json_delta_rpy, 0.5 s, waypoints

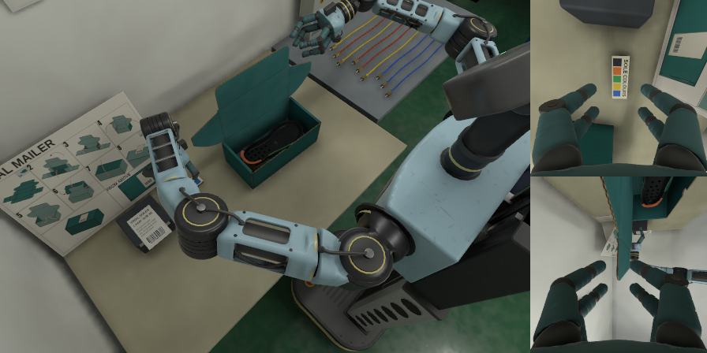R 566 -162 1114, 25 90 -35, -97 26 -2, 32, tips 19 -24 131, 19 24 131, -19 24 131, -19 -24 131. L 589 305 907, 0 0 -100, 100 8 0, 58, tips 19 37 131, 19 -37 131, -19 -37 131, -19 37 131. Base. Camera 87 436 1722, 35 -33 -88, -70 -72 -1

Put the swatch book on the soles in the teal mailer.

{"right": {"position": {"x": 0.0, "y": -0.2, "z": 0.0}, "thumb": {"thumb_x": 0.0, "thumb_y": 0.6, "thumb_z": 0.0}, "index": {"index_x": 0.0, "index_y": -0.3, "index_z": 0.1}, "middle": {"middle_x": 0.0, "middle_y": -0.3, "middle_z": 0.1}, "ring": {"ring_x": 0.0, "ring_y": 0.3, "ring_z": 0.1}}, "left": {"position": {"x": 3.5, "y": 1.2, "z": -89.5}, "rotation": {"roll": 0.1, "pitch": -0.2, "yaw": -1.8}, "thumb": {"thumb_x": 0.0, "thumb_y": 0.2, "thumb_z": 0.0}, "index": {"index_x": 0.0, "index_y": 0.3, "index_z": 0.3}, "middle": {"middle_x": 0.0, "middle_y": 0.2, "middle_z": 0.1}, "ring": {"ring_x": 0.0, "ring_y": -0.5, "ring_z": 0.3}}, "base": {"forward": 0.0, "left": -0.1, "turn_left": 0.0}}
